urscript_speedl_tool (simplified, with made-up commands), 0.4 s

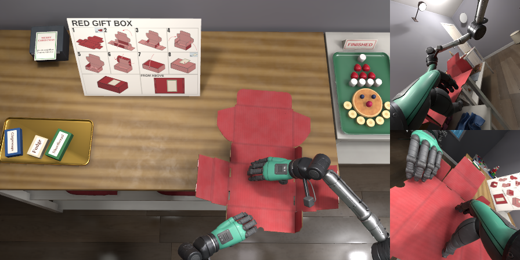R 252 1289 249, -4 100 3, -99 -4 9, 96, tips 13 -11 122, 21 105 125, 4 106 126, -12 107 122, -28 103 103. L 176 1293 81, 54 80 27, -72 60 -35, 30, tips 15 -24 124, 21 -69 125, 4 -69 125, -13 -71 121, -27 -73 109. Base. Camera 2164, 0 95 31, 100 0 0

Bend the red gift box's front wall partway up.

right: speedl(in_tool([0.000, 0.000, 0.000, 0.00, 0.00, 0.00]), a=5)
right: rq_move(25)
right: set_thumb([-0.005, 0.000, 0.000])
right: set_index([0.000, 0.000, 0.000])
right: set_middle([0.000, 0.000, 0.000])
right: set_ring([0.000, 0.000, 0.000])
right: set_little([0.000, 0.000, 0.000])
left: speedl(in_tool([-0.053, -0.047, -0.004, -0.19, -0.15, -0.23]), a=5)
left: rq_move(197)
left: set_thumb([0.000, 0.002, -0.001])
left: set_index([0.000, -0.002, 0.000])
left: set_middle([-0.001, -0.003, 0.000])
left: set_ring([0.000, 0.000, 0.000])
left: set_little([0.000, 0.000, 0.000])
set_base([0.000, 0.000, 0.000])
